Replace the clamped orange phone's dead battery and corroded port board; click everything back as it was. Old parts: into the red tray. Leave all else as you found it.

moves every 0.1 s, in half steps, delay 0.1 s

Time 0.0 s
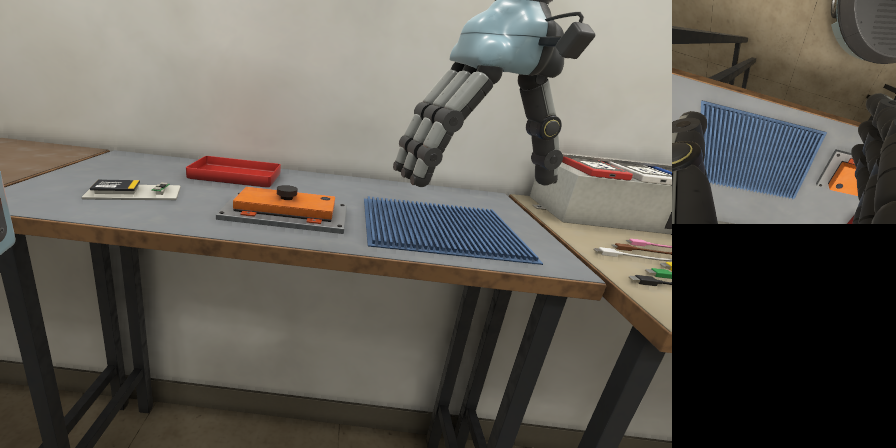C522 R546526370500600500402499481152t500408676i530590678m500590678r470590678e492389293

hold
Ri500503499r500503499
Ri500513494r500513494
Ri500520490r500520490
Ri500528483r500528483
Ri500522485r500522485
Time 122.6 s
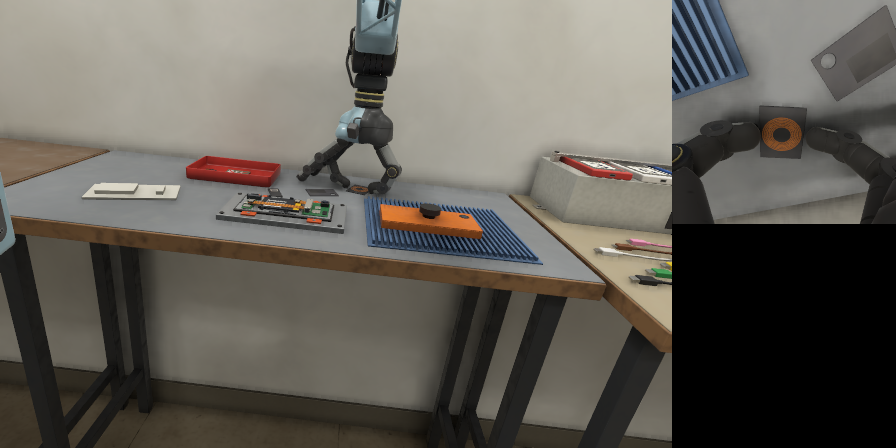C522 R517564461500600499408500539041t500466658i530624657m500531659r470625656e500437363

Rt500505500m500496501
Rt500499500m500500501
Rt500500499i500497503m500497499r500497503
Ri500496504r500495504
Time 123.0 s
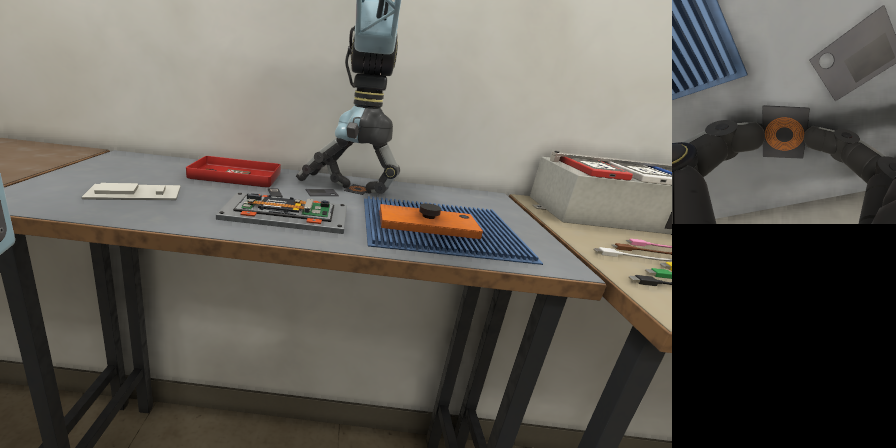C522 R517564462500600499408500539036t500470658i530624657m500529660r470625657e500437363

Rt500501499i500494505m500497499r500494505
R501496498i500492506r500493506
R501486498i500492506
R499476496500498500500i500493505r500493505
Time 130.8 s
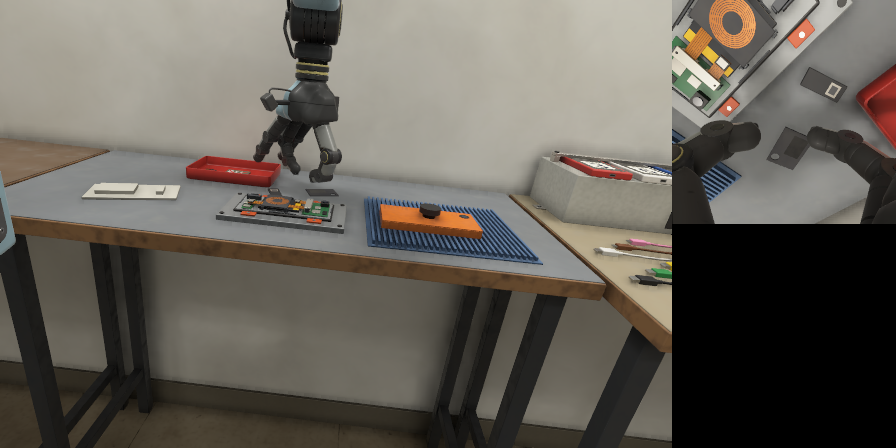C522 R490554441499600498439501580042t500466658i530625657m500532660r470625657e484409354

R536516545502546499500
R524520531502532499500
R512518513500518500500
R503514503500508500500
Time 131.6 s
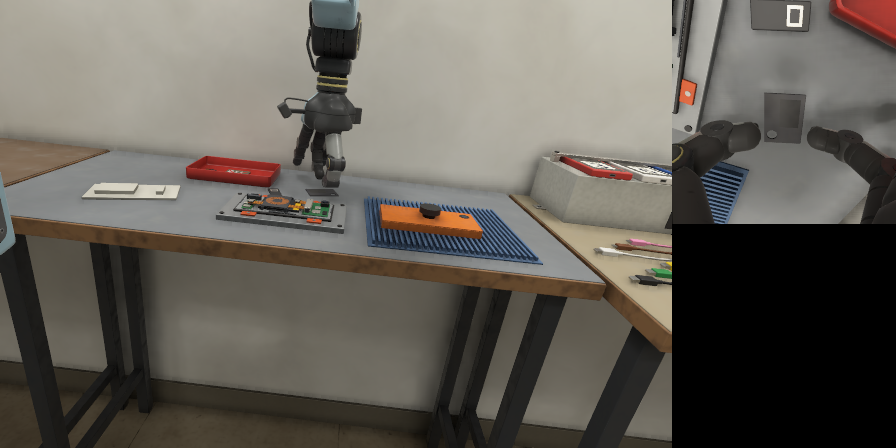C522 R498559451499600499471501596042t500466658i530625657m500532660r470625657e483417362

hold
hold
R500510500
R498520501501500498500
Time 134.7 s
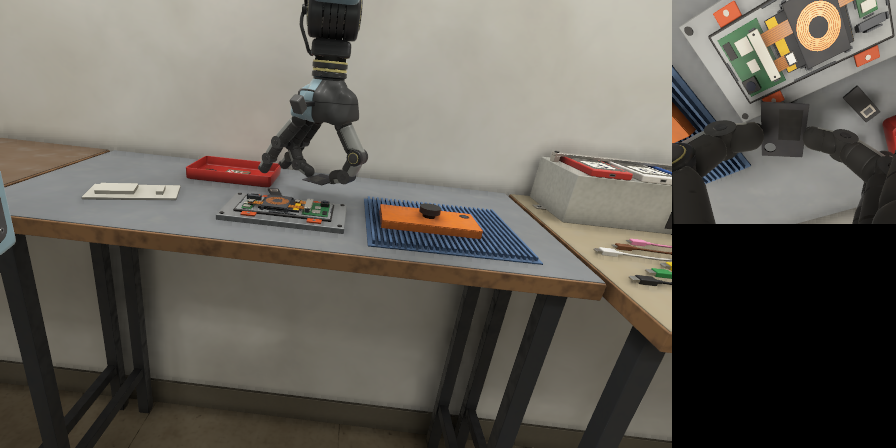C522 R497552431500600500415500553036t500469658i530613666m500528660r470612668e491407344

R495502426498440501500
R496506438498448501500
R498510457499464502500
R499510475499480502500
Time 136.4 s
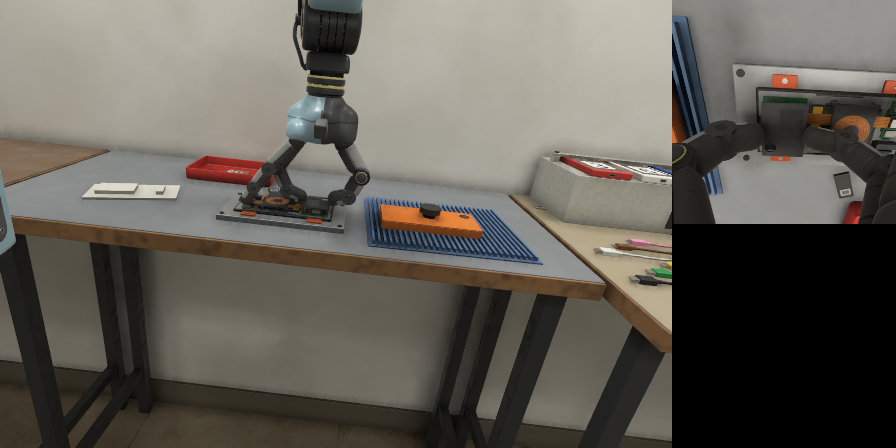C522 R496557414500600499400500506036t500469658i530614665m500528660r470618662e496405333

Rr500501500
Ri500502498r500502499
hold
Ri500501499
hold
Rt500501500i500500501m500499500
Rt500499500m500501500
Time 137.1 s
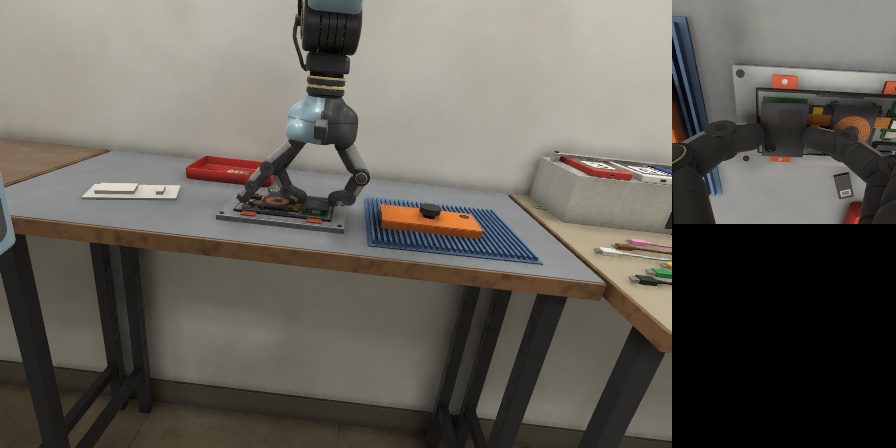C522 R496558414500600500400500506036t500469658i530619661m500528660r470619662e496405333

hold
Rt500498500m500502500
Rt500497500i500501499m500503500r500502499
Rt500496500i500503497m500504500r500504497
Rt500497500i500505496r500504496
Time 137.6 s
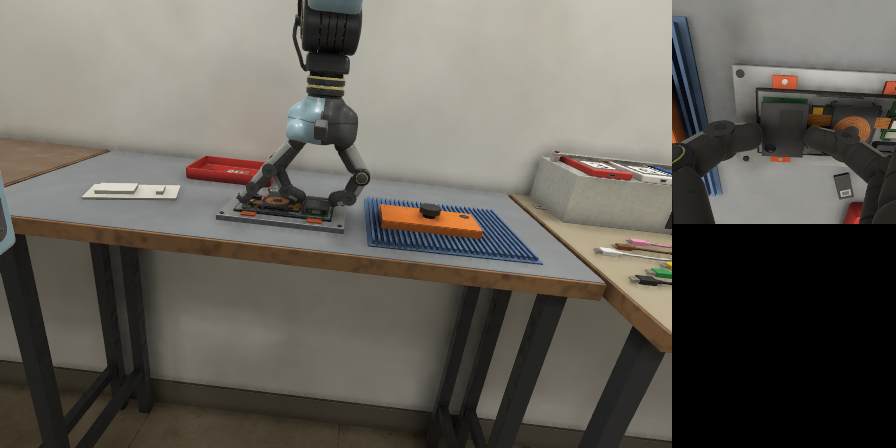C522 R496558414500600500400500506039t500468658i530619662m500530660r470619662e496405333

Ri500505496r500503497
Rr500502498
R500496500499500502500i500501499r500505496
R500490500499500504500
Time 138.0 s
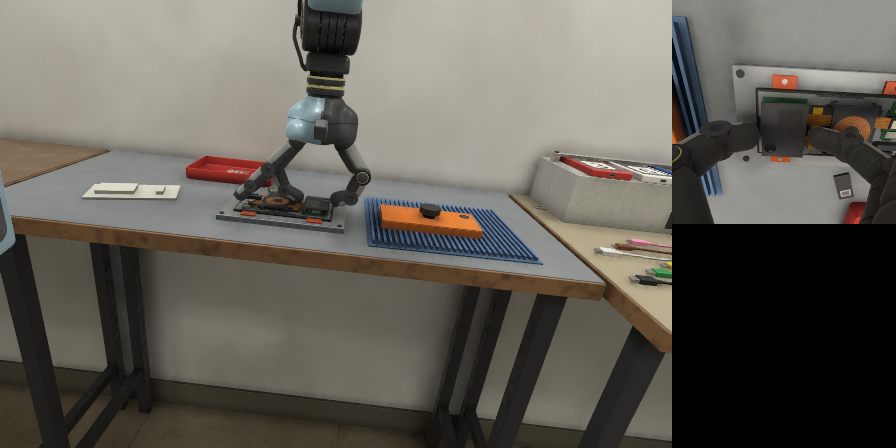C522 R496558414500600500400500506044t500465658i530624658m500533660r470620661e496405333

R496486501500500506500i500501499
R485488500i500503497r500501499
R471494502
R456498505
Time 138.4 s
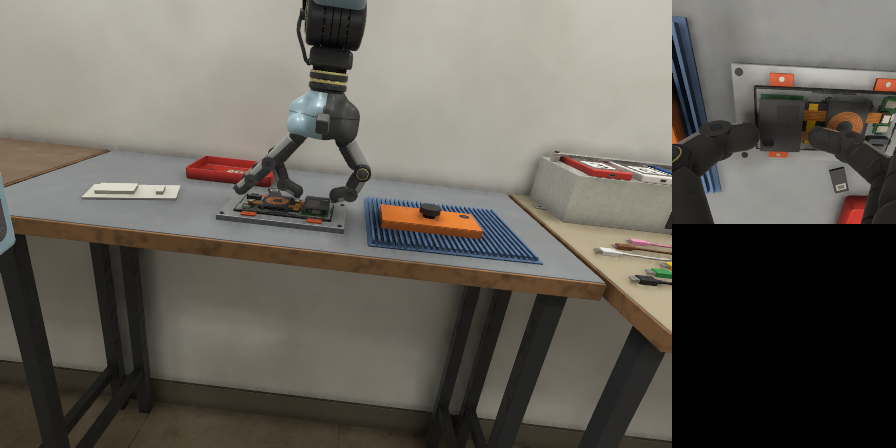C522 R495555414497600499400497506045t500465658i530622659m500533660r470625657e498405331

R457504504
R471508502
R487514500500500500500
R498518499
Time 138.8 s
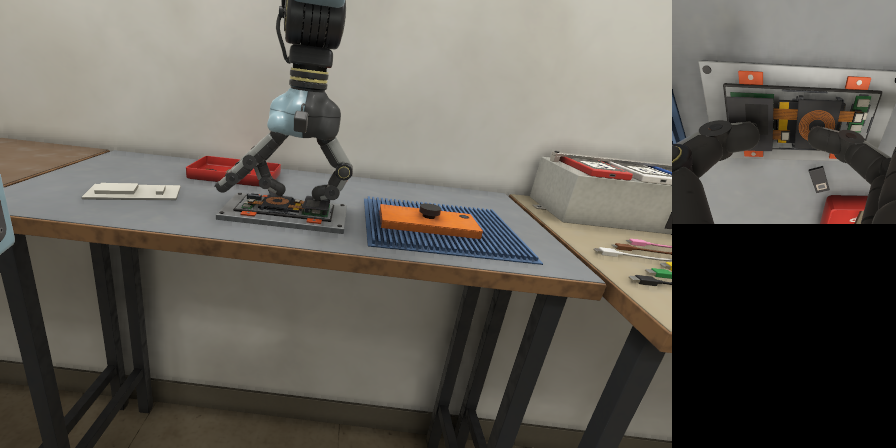C522 R487556415497600499400497506045t500465658i530622659m500533660r470625657e494404334

R500520500
R500524500
R498524499
R498522499t500498504
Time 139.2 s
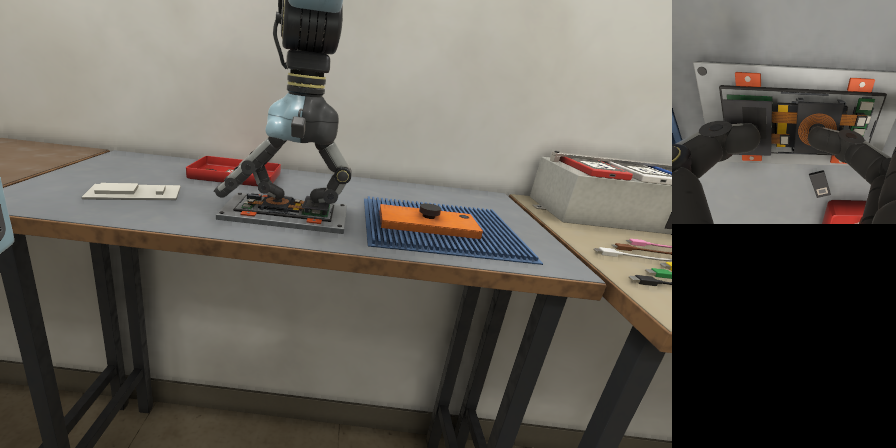C522 R487558415499600499400499506043t500466655i530622659m500533660r470625657e494405336

hold
Rt500498505
Rt500498506
R496516499t500500505i500502498m500499500
R496506499t500504503m500495500
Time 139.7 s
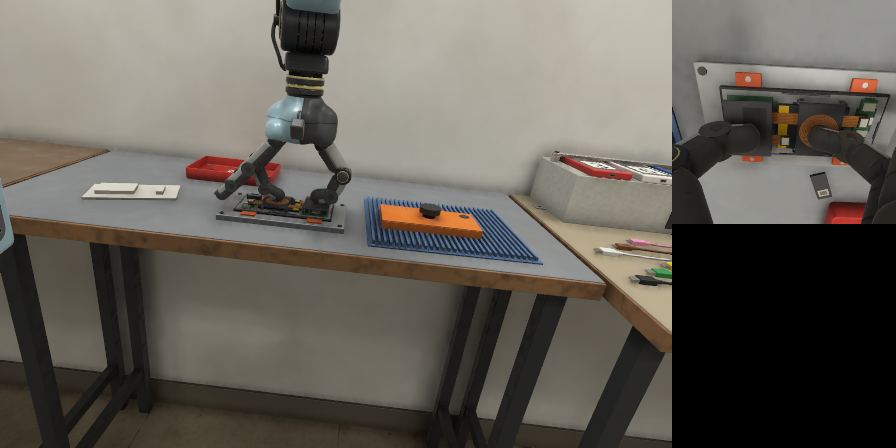C522 R487558415500600500400500506043t500466655i530622659m500533660r470625657e493404336

R496492499t500508503m500492500
R495482504t500501502m500499500
R493474512501498504500t500505499i500501499m500493497r500497503
R483476541501490502500t500508496i500497502m500487494r500493506e505508509
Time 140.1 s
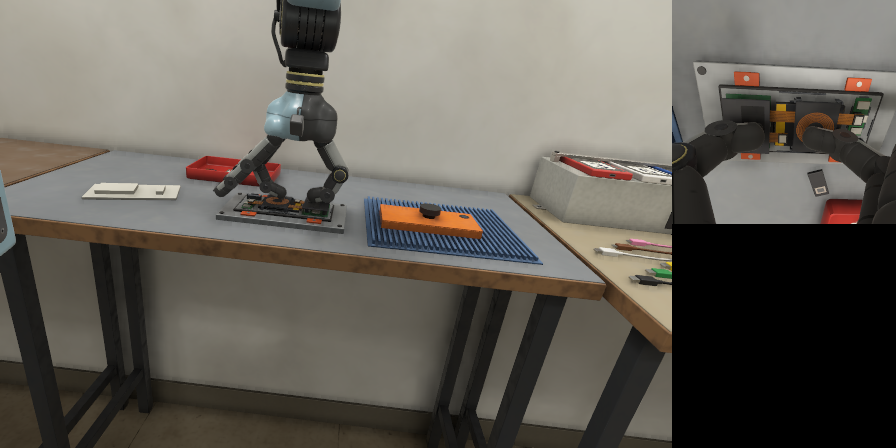C522 R487557415499600499400499506035t500470658i530621660m500528660r470625657e493404335

R468486568500480500500t500499500i500504497m500499501r500500499e504524536
R456498592499466498500t500501501m500501503
R454506597499458496500t500497502m500503503r500505496
R459514585501462496500t500504499i500502498m500492498r500499501
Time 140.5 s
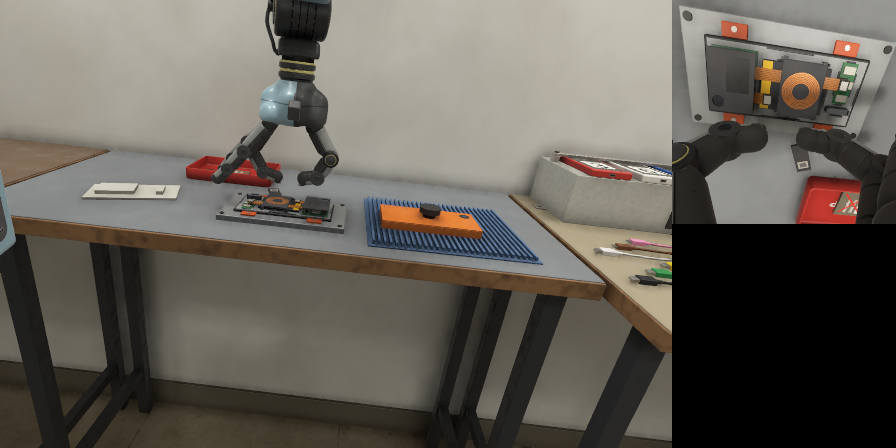C522 R482553424498600499400498496025t500473656i530619662m500521658r470621660e494408341

R466522568501470498500t500501500i500502498m500499500r500501500
R481524541t500503500m500498500r500499501
R491522519500494500500i500505496m500503502r500505496
R499516504m500502501r500503497
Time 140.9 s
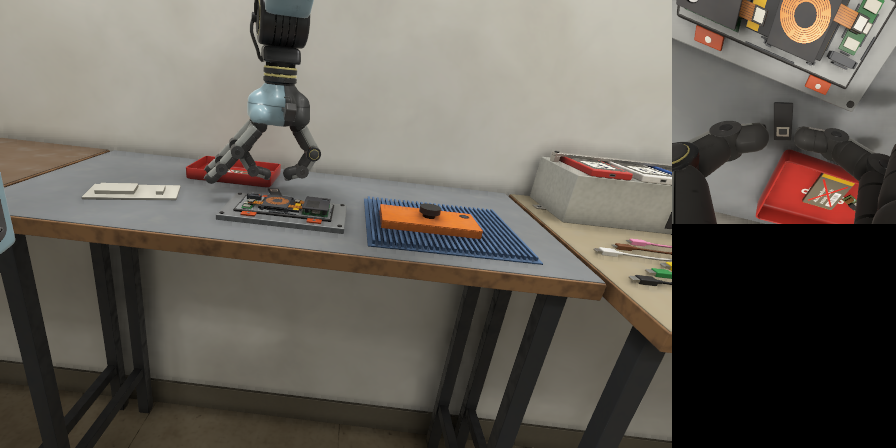C522 R475556440500600499404499472023t500474657i530621660m500520659r470621660e493416352

R500510500i500503497
R500504500502500499500r500502498
hold
Rr500504496
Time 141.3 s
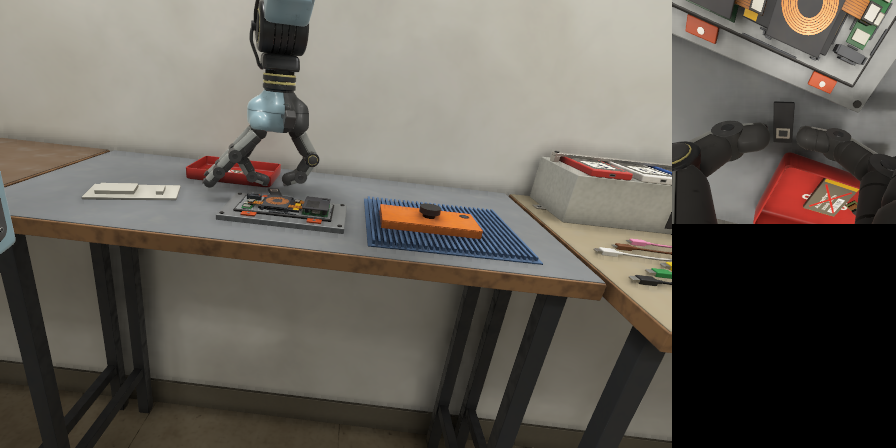C522 R474559441500600499404500471024t500475658i530625657m500522660r470622660e493418354

hold
hold
R498510501500498500500
R498520501r500503497
R498526501500498500500
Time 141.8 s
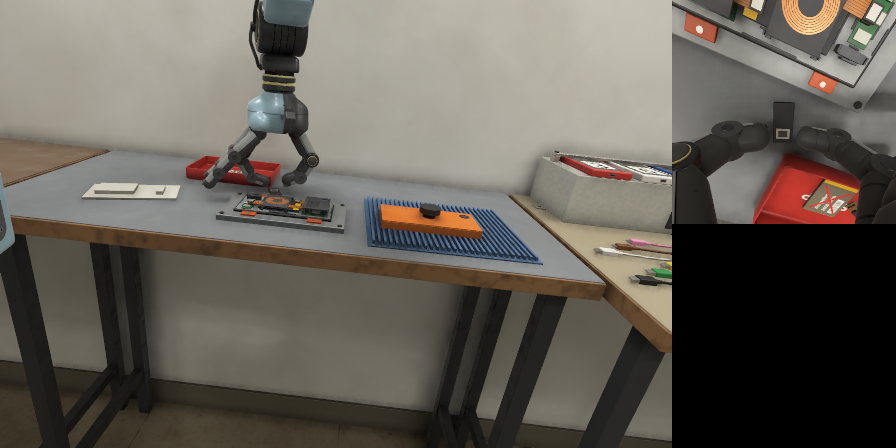C522 R474560441500600499404500470024t500475658i530625657m500522660r470622659e493418354

R500522500r500504496
R500516500500498500500
R500510500r500503497
R500504500r500499500
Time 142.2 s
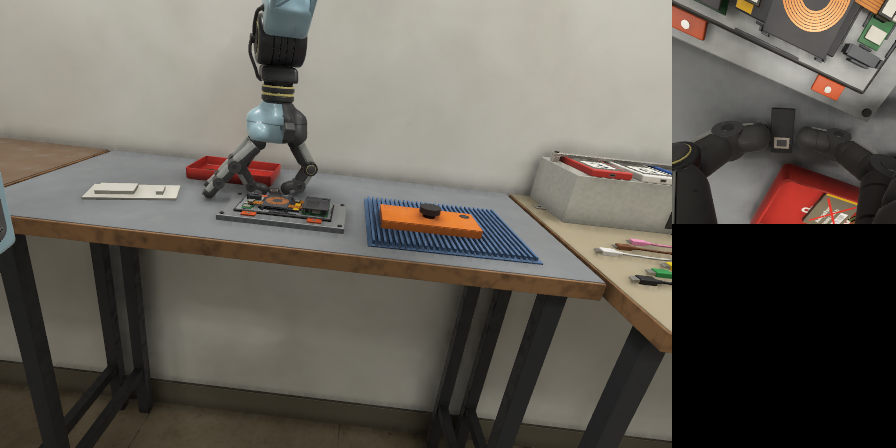C522 R474564441500600499405500469024t500475658i530625657m500522660r470622660e494420356

Rr500499501
Rr500501499
R502504499m500501501r500504496
Rt500500501r500504496
Rt500503501m500497501
Rt500505501m500496501
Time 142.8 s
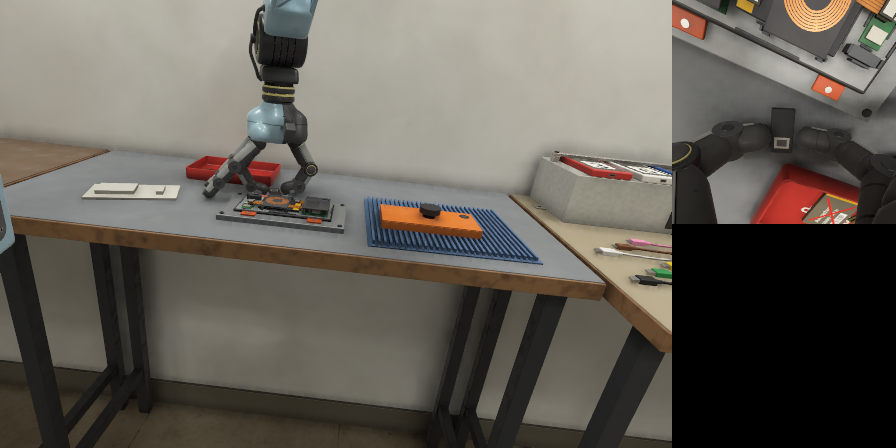C522 R474564441500600499405499469023t500475657i530625657m500522660r470621661e494421356

Rm500495500
Rt500504500m500495500
Rt500503500m500495500
Rt500499500m500499500
Rt500500499i500495504m500498499r500501499
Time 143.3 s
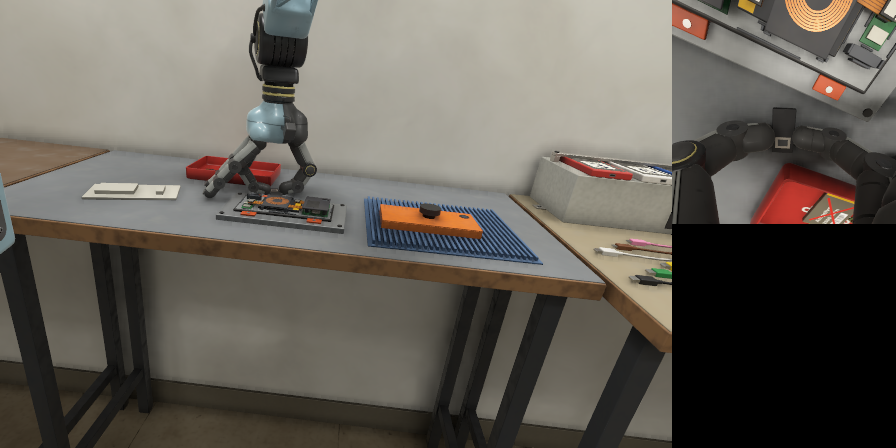C522 R474564441500600499405500469015t500479658i530625657m500518660r470621660e494420356

Ri500493506r500499501
Rt500501499i500493506m500497499r500498502
R500500500i500493506r500497502
R500492500500502500500i500492506
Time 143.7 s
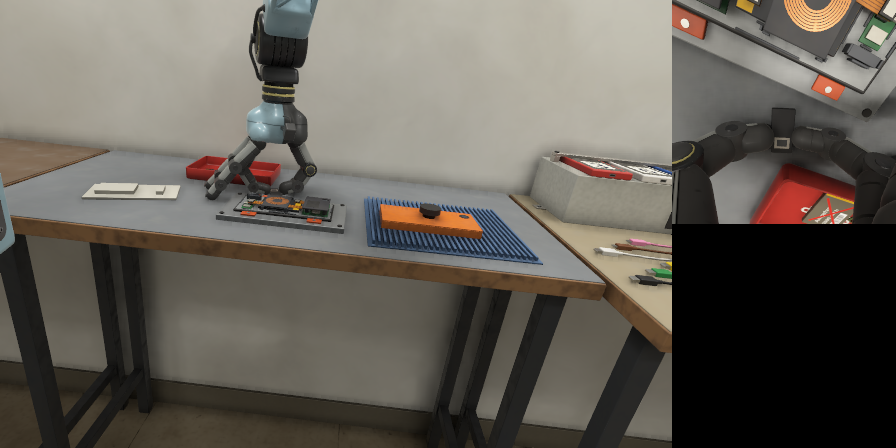C522 R474564441500600499405499469015t500478657i530620661m500517660r470620661e494421356

R502482499502504499500t500502500i500494505r500497502
R499466488501510498500i500496503r500495504
R491444469499520498500i500498501r500494504
R482442441499528498500i500500499
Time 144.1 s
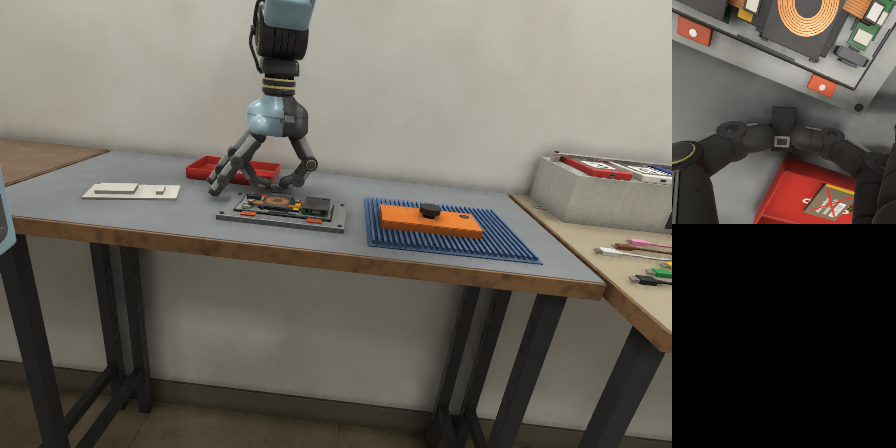C522 R474560440500600499403500474014t500479658i530613666m500517660r470616664e493418354

R477458415500534500500t500502499i500499500
R473482402500534500500i500498501m500497499r500498501
R476496407498530501500
R480504427498522501500e484468467
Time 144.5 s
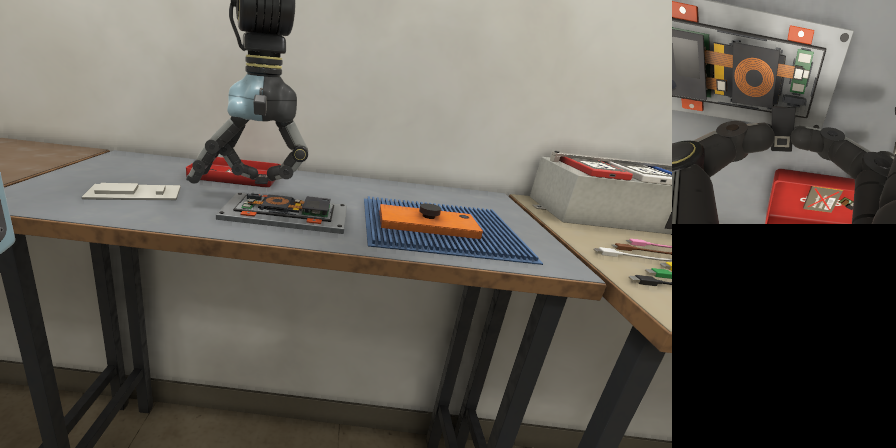C522 R469553423501600500400501496014t500479658i530611667m500517660r470611668e486404344

R488508453498514501500e494486481
R493510477499508502500e500496494
R498510492e501502504
R499508498e504504505
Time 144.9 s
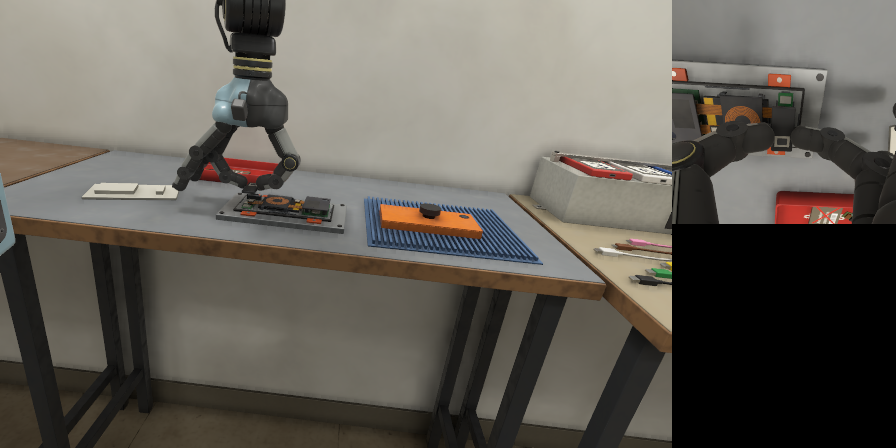C522 R467554415500600499400500506014t500479658i530611667m500517660r470610668e483399339

Re503504503
hold
hold
R498506501
R499510502i500501499m500498499r500502499
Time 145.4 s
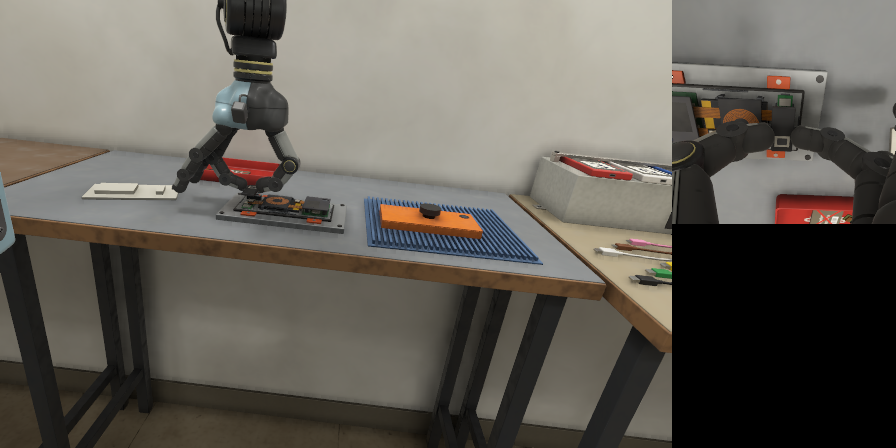C522 R467555415500600499400500506014t500479658i530610667m500517660r470610668e484399340

R501514502t500501500i500503498r500503498
R501512502i500504497r500504497
R499510498i500505497m500499500r500504497
Ri500504497r500504497
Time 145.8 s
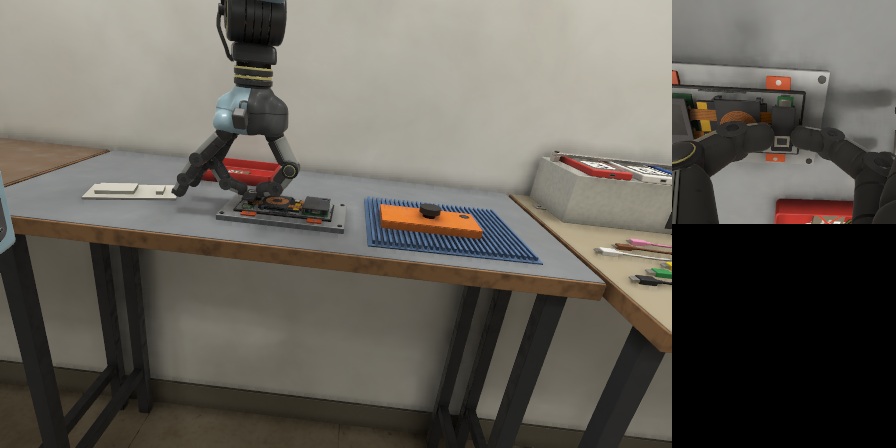C522 R467557415499600499400500506014t500479658i530613666m500517660r470613666e484401341

R500502500i500504498r500504498
Ri500503498r500503498
Rr500502499
Ri500502498r500503498
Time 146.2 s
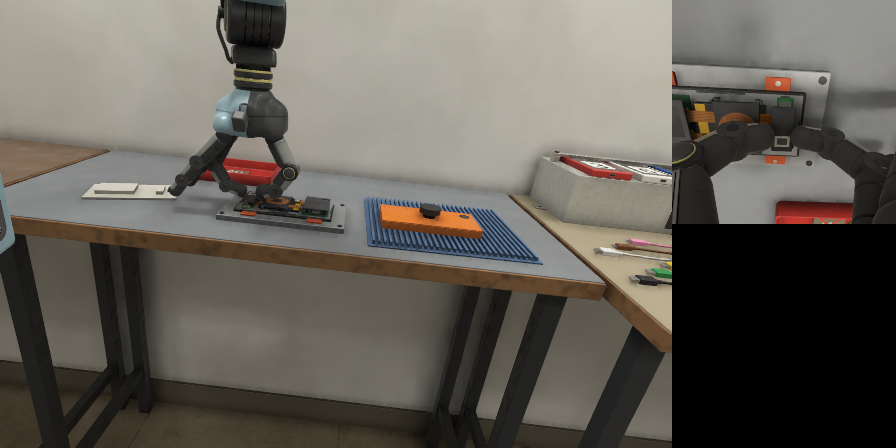C522 R467558415500600499400500506014t500479658i530619662m500517660r470619662e484401342

hold
Ri500504497r500502498
Rt500501500i500501499m500499500r500498502
Rt500499500m500501500
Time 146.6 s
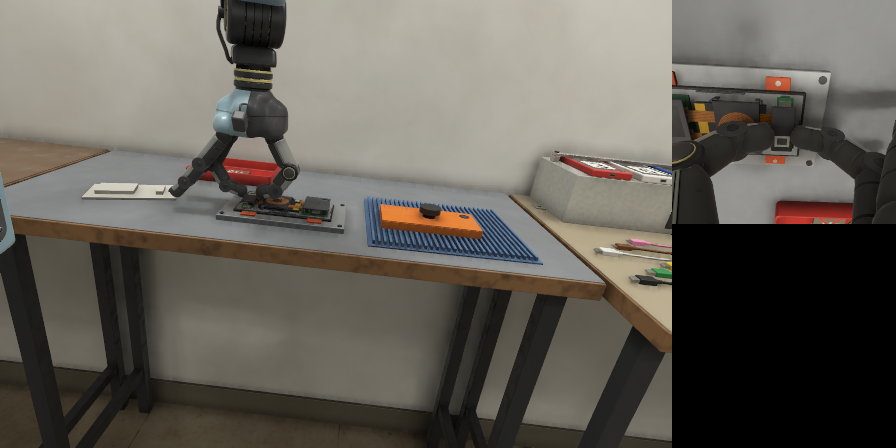C522 R467558415500600499400500506014t500479658i530617664m500517660r470619662e484401342

hold
Rt500498500i500499501m500502500
Rt500498500i500498502m500502500
Rt500497500i500502499m500505500r500502498
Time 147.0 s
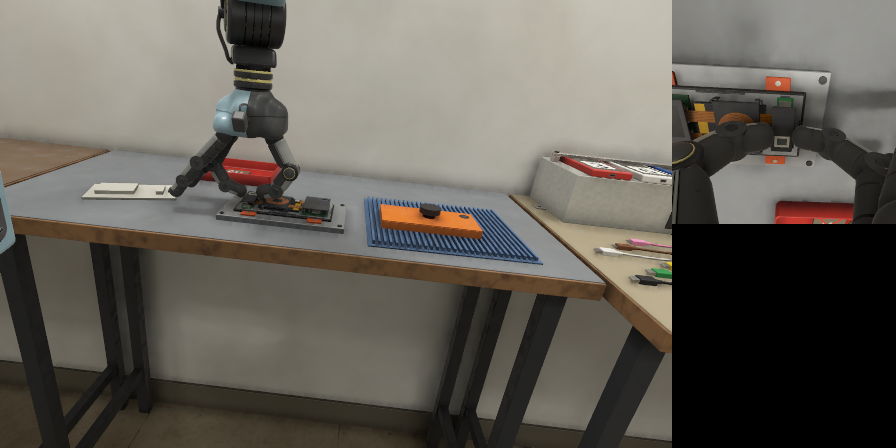C522 R467558415500600499400500506017t500478658i530617663m500518660r470617664e484401342

Rt500498500i500505496m500504500r500505496
Ri500506494r500506495
Rr500506495
R500496500i500505496
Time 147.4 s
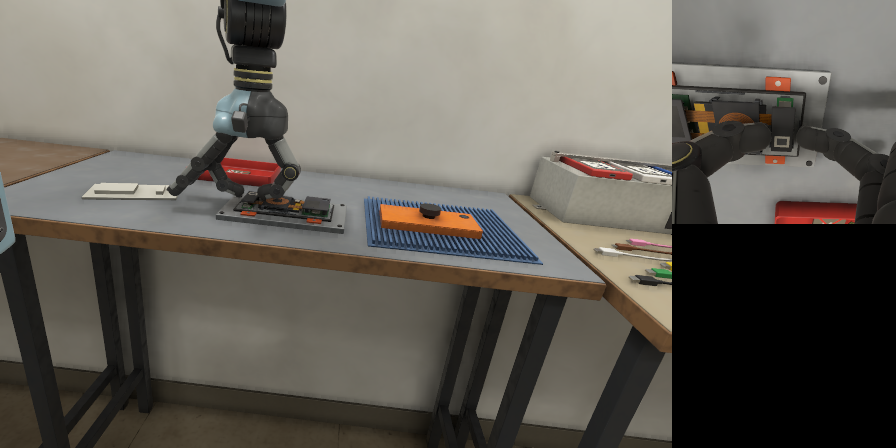C522 R467558415500600499400500506023t500476658i530619662m500522660r470622660e484401342

R500490500i500503497r500502498
R492488500
R479490500i500505496
R469496501i500508493r500503497
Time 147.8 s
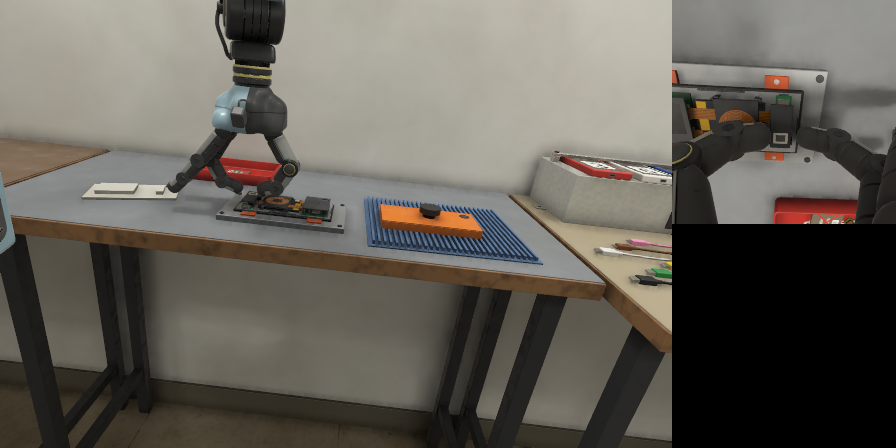C522 R466556415500600499400500506023t500475658i530618663m500522660r470622659e484400341

R471504500
R479514500i500504496
R491524498
R496526499
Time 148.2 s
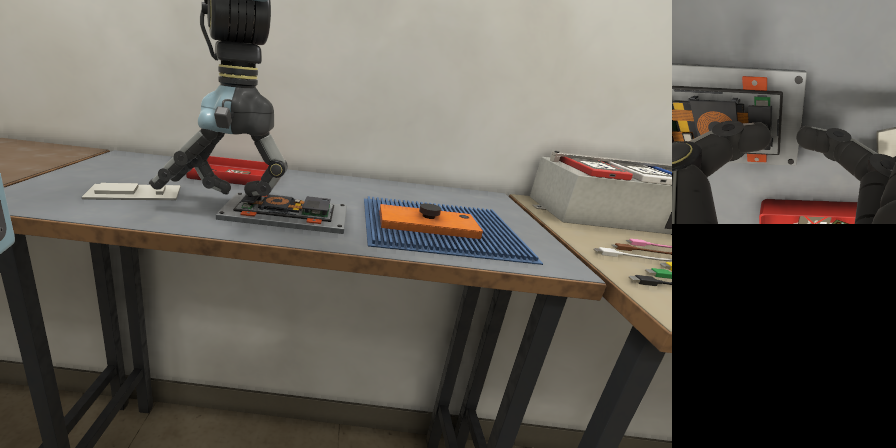C522 R461557415500600499400500506023t500475657i530625657m500522660r470622659e481400343

R498532499
R496532499t500500503
hold
R492526500t500499506
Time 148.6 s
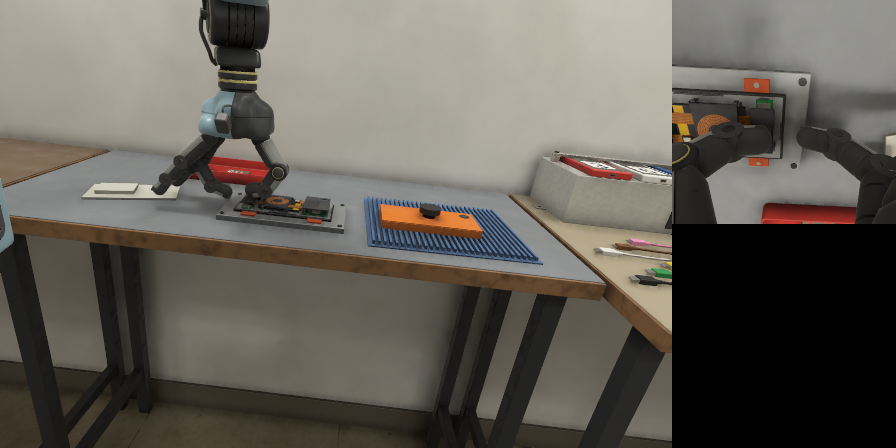C522 R462559415502600499400502506022t500477653i530625657m500522660r470622659e480400345

Rt500499507
Rt500499508
R492522500t500494510m500503500
R492508500t500489511m500507500
R492492500t500484510m500509500
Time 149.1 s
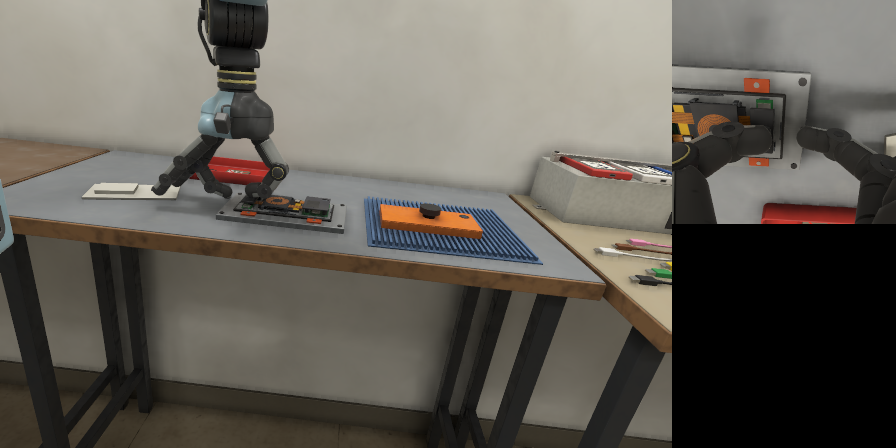C522 R462559415502600499400502506023t500477653i530625657m500523660r470622659e480400345

R496480501t500483509
R508470500t500484507
R529456498t500489504
R555448496t500502496e523486449
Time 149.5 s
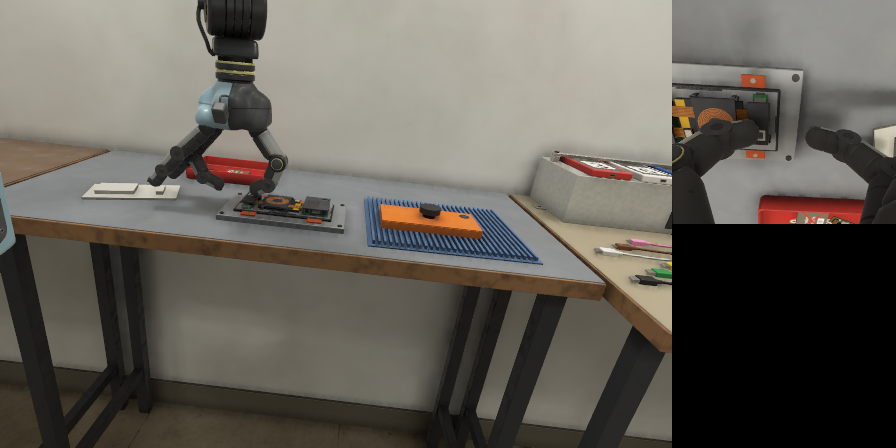C522 R461555415500600499400500506046t500462664i530625657m500531660r470622659e480398342

R582458496t500507494e535494450
R601478495e544506458
R609492495e546514465
R610500492t500502498e545520470
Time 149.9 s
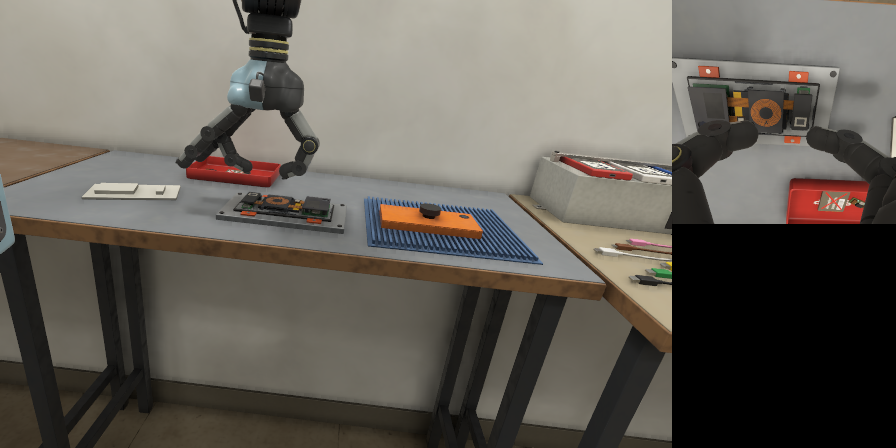C522 R476547414500600499400500506044t500464660i530625657m500531660r470622659e486397333

R612500492e544522472
R613502494e545522474
R611500494e543524477
R610500492e541526477
